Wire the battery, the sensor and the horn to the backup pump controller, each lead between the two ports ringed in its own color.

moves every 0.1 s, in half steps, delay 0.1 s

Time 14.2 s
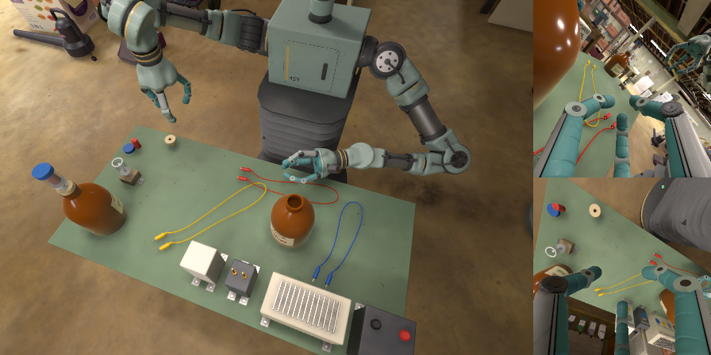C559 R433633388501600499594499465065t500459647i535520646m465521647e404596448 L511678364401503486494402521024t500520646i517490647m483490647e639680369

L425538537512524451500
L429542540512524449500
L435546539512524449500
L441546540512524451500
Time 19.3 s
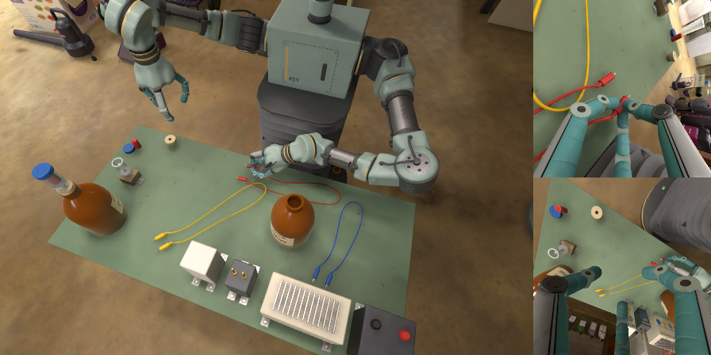C559 R432633388500600500594499465065t500459647i535520646m465521647e404596449 L487698379426565517437424517009t500509645i513494646m487494646e590641337

L608478472495490505500
L604480467495488503500
L603486459496484501500
L599494448496482499500
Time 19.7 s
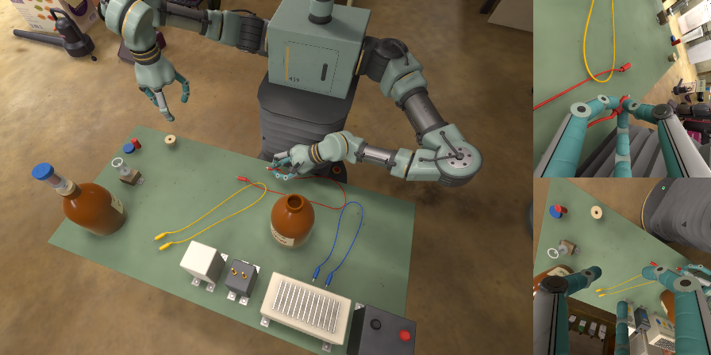C559 R433633388500600500594500465065t500459647i535520646m465521647e404596449 L509694373423563509438423515009t500509645i513494646m487494646e620637343

L592500439496478499500
L585504432498474498500
L580506425499472496500
L575504420499470494500
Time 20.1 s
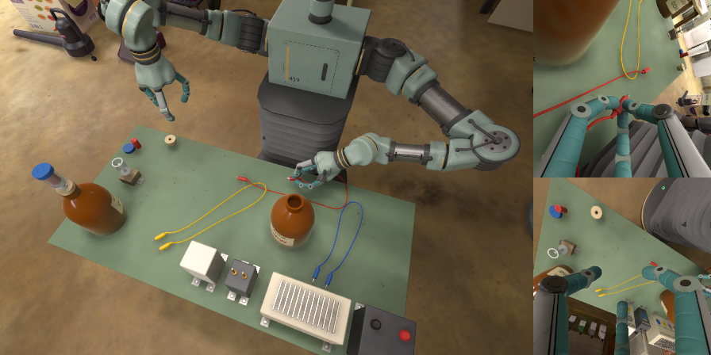C559 R433633388500600500594500465065t500459647i535520646m465521647e404596449 L524694363423564499436423508009t500509645i513494646m487494646e635635350

L573502418499468494500
L569500418501466496500
L564496415501464496500
L556490410500464498500
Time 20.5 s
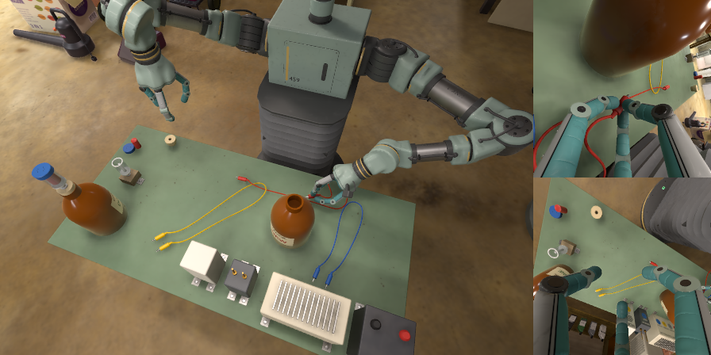C559 R433633388500600500594500465065t500459647i535520646m465521647e404596449 L537695347427566484434425495009t500509645i513494646m487494646e647632359

L547482404500464498500
L540476401500466500500
L534472400500464500500
L531468402500464502500
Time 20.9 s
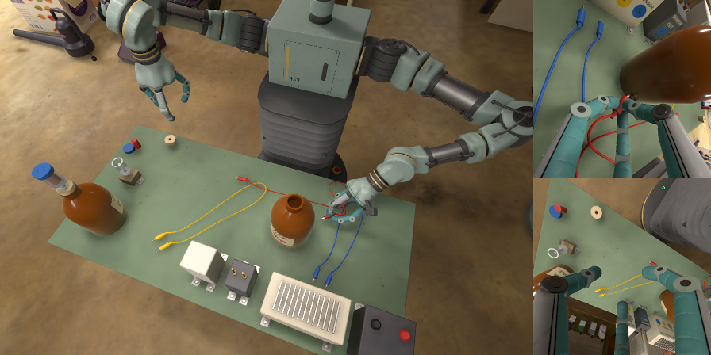C559 R433633388500600500594500465065t500459647i535520646m465521647e404596449 L547693329433567468436426480009t500509645i513494646m487494646e651630363

L529464403498464502500
L531458404497464504500
L533456404497462504500
L535454406499462506500
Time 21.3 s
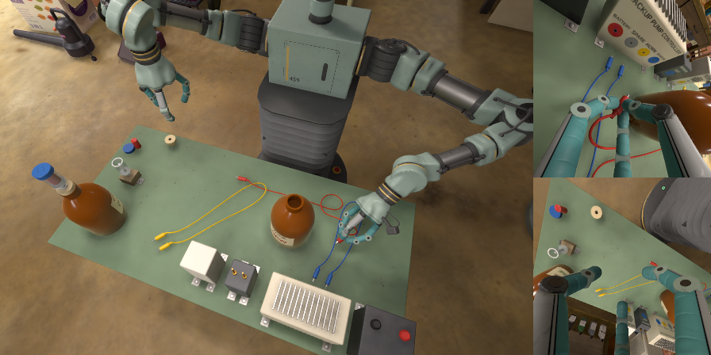C559 R433633388500600500594500465065t500459647i535520646m465521647e404596449 L553687310441566454443425467009t500509645i513494646m487494646e651628362

L534456408499462506500
L533456416497464506500
L532460424497468504500
L527468441497474504500
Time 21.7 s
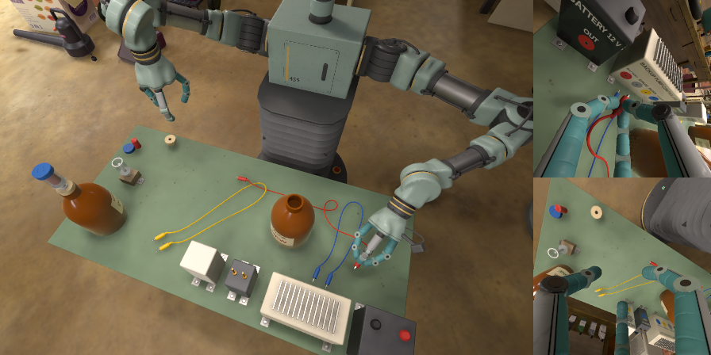C559 R433633388500600500594500465065t500459647i535520646m465521647e404596449 L559679292451564440455423455009t500509645i513494646m487494646e649626360

L521474457499480504500
L512484476500488502500
L506490487
L501494496498498500500
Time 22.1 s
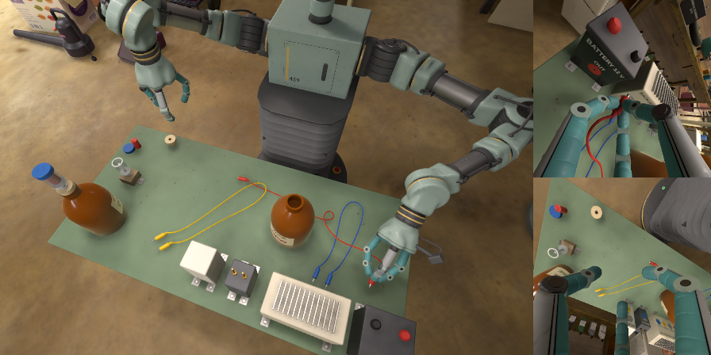C559 R433633388500600500594500465065t500459647i535520646m465521647e404596449 L564674282459562434463422449009t500509645i513494646m487494647e646624359

hold
hold
hold
hold
